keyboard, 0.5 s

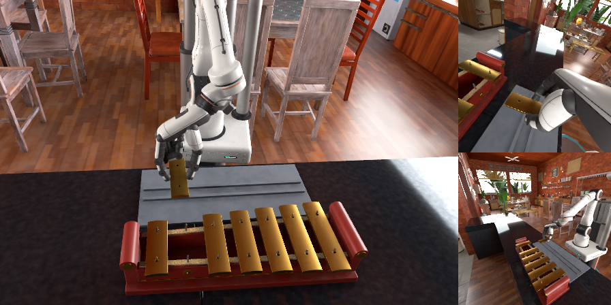R -91 618 671, 5 95 -31, -99 0 -15, 22, tips 20 36 176, 23 97 178, 9 62 93, -14 58 83, -30 58 75. Base. Camera 711, 5 62 78, 100 -8 0

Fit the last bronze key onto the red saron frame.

> d19 r47 s89 x14 middle 0 2 -2 ring -1 2 -2 little -1 2 -2
